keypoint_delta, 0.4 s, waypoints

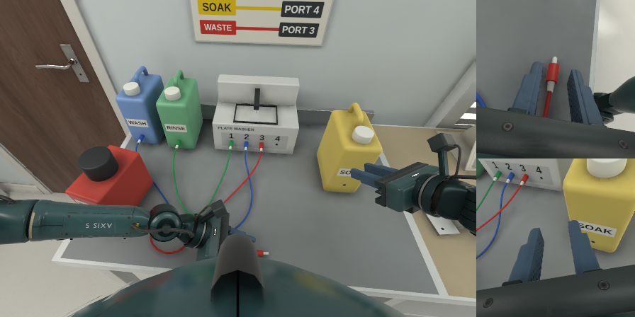R 272 391 314, -35 53 77, 91 1 41, 29. L 27 541 206, 83 56 -3, -4 -1 -100, 29. Base. Head 0 48. Camera 581, 0 74 67, 100 0 0

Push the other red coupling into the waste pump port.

R500500500 L514524501500501501500500501 B500500500
